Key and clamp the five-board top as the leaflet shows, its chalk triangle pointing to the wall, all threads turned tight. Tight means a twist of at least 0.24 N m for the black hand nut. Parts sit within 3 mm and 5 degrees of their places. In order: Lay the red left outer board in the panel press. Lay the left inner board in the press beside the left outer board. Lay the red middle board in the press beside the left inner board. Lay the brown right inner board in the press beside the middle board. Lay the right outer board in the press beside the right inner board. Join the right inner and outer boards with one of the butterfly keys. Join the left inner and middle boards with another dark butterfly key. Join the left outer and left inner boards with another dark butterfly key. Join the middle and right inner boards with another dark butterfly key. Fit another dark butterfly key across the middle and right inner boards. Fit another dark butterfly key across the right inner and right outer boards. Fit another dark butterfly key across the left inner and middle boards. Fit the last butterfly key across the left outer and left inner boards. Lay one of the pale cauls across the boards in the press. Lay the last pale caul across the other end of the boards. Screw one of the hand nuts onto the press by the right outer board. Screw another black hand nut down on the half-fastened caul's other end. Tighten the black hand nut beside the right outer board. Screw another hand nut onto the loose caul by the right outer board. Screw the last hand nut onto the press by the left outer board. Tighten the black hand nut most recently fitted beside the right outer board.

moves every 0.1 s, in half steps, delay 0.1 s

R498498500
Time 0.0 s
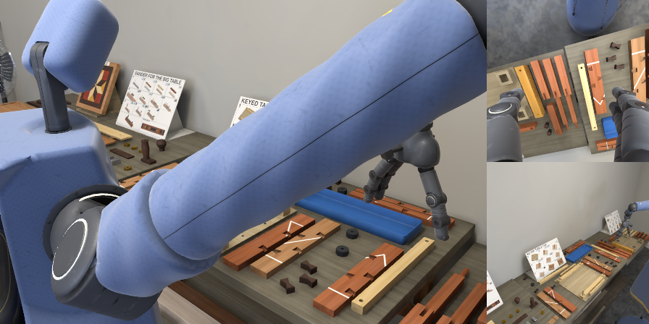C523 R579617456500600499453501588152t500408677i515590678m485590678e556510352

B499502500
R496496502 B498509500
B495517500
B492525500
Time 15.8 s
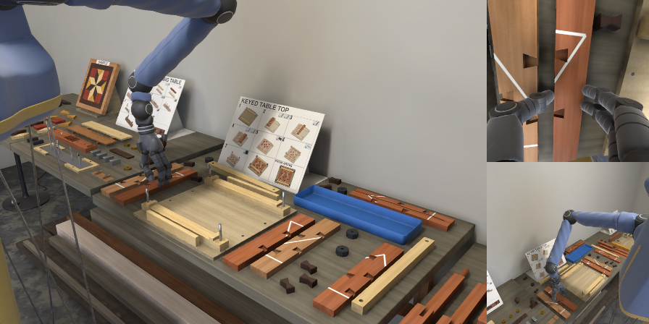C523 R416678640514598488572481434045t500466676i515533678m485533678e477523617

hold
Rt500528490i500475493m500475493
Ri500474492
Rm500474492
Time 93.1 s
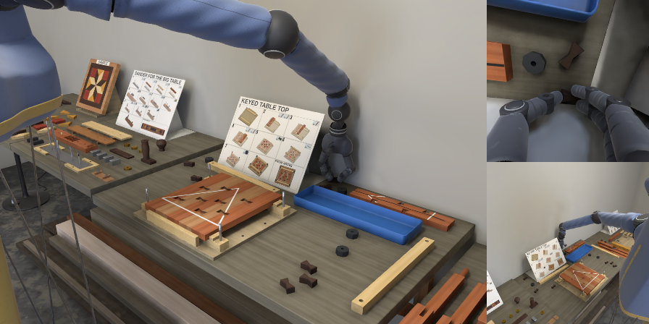C523 R581677640503599514422493562019t500480674i515515675m485527679e518538551

R529478458t500499501i500506502m500494498
R523476448t500498501i500506502m500495498e510488480
R507474440i500504501
R487466432m500496499
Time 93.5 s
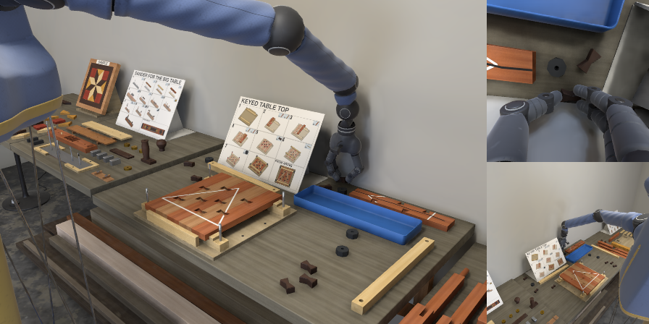C523 R587673630503599514422494562024t500477676i515520677m485526678e522533541

R467464426
R457466423
R451468421
R451474423
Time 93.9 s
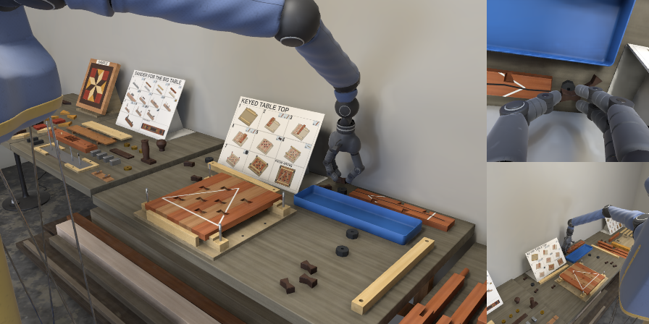C523 R579666612504599515422494562025t500477676i515522677m485526678e527525517

R451480421
R449486419
R449490417e501472432
R451494415
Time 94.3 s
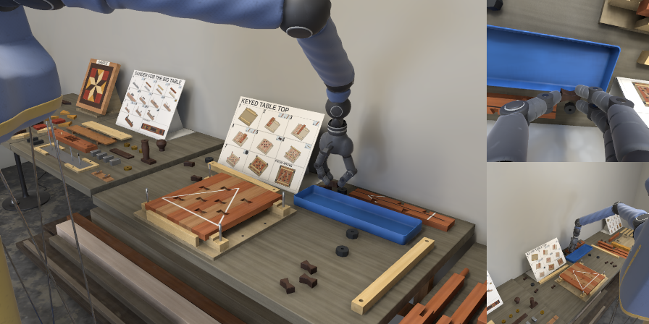C523 R570663596504599514422494562025t500477676i515522677m485526678e528517497

R451498419
R449504417
R451510419
R451516417
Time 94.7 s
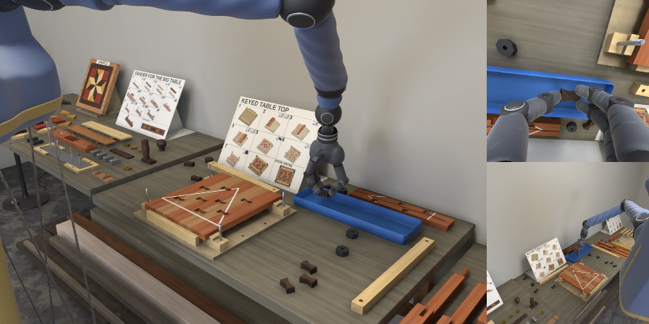C523 R559664578504599514422494562025t500477676i515522677m485526678e526511481

R453522421
R453526423
R455528425
R459528431
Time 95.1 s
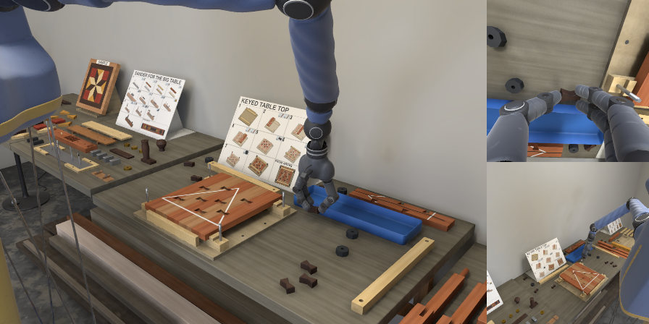C523 R548671558504599514422494562025t500477676i515522677m485526678e524507472

R463526440
R473518460
R486512474
R492506488
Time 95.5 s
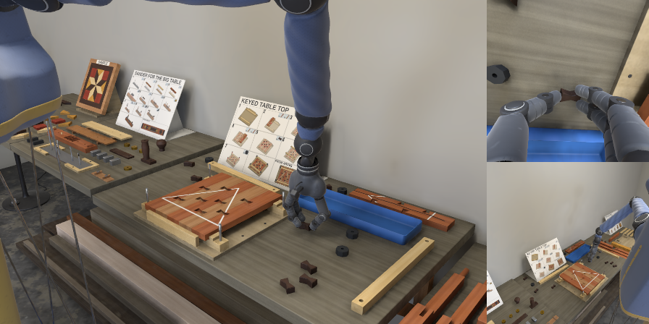C523 R542675549504599514422494562025t500477676i515522677m485526678e523506468

hold
hold
hold
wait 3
R498498502
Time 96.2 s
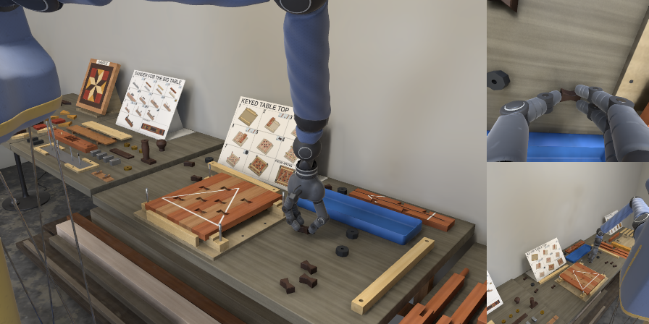C523 R542676548503599514422494562025t500477676i515522677m485526678e523506468

hold
hold
hold
R496502498
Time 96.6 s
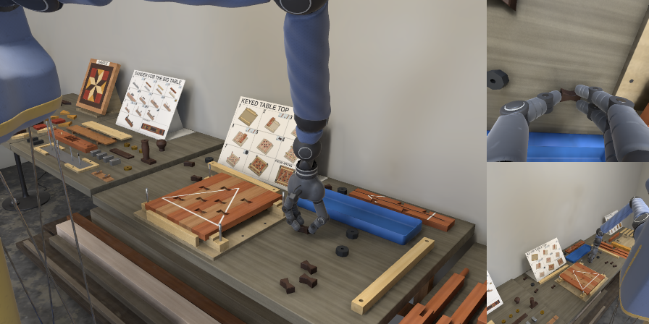C523 R542676549503599514422494562025t500477676i515522677m485526678e523506469

R496510498
R498512498
R500508500
R500508498498500500500t500501500m500499500
